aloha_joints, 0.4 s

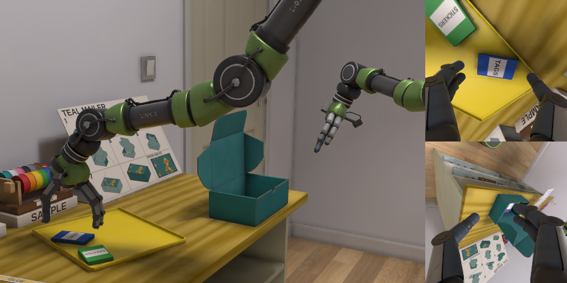R joints 7 8 92 17 -80 -141, 528 -152 156, -16 66 -73, -75 40 53, 59, tips 0 -39 146, 12 38 147, -12 38 147. L joints 40 28 50 -8 -38 -168, 541 619 58, 0 1 -100, 68 73 0, 109, tips 0 64 145, 12 -62 147, -12 -63 147. Torso joints 801. Base. Camera -614 987 478, 82 -54 -20, -55 -84 1
[0.698, 0.485, 0.880, -0.136, -0.671, -2.941, 0.87, 0.000, 0.064, 0.145, 0.012, -0.062, 0.147, -0.012, -0.063, 0.147, 0.120, 0.136, 1.605, 0.301, -1.402, -2.453, 0.47, 0.000, -0.039, 0.146, 0.012, 0.038, 0.147, -0.012, 0.038, 0.147, 0.801, 0.000, 0.000, 0.000]

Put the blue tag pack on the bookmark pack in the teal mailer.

[0.686, 0.519, 0.715, -0.148, -0.539, -2.918, 0.87, 0.000, 0.064, 0.145, 0.012, -0.062, 0.147, -0.012, -0.062, 0.147, 0.120, 0.135, 1.606, 0.301, -1.402, -2.453, 0.47, 0.000, -0.039, 0.146, 0.012, 0.038, 0.147, -0.012, 0.038, 0.147, 0.801, 0.000, 0.000, 0.000]
